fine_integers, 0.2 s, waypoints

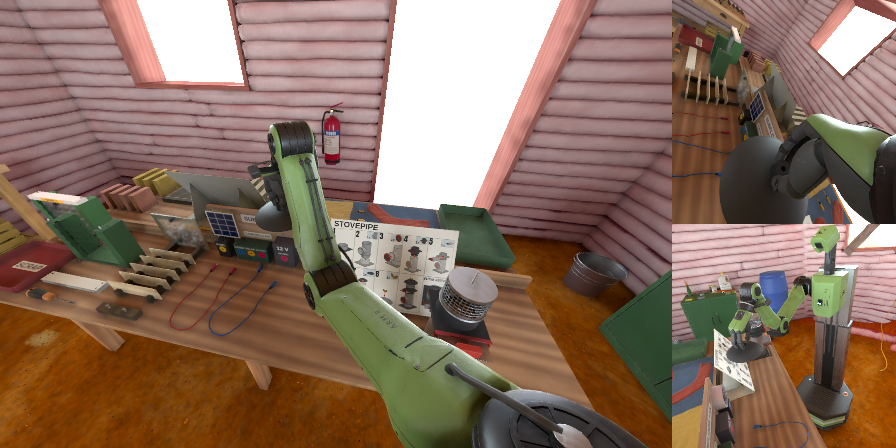R 667 -126 420, 7 -6 -100, 98 17 6, 19, tips 15 28 124, 23 62 126, 6 63 126, -10 43 56. Base. Head -26 36. Camera 135 -36 731, 73 -35 -59, -43 -90 0
66741,-12622,41958,19640,23300,-73,1929,1491,2799,12389,2346,6153,12553,611,6304,12565,-995,4284,5587,0,0,0,-4475,6297

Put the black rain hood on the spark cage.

66280,-12862,42244,19620,23293,19,436,1619,4418,11885,2280,5280,12236,615,5481,12135,-992,4246,5620,-2422,87,-750,-4485,6298
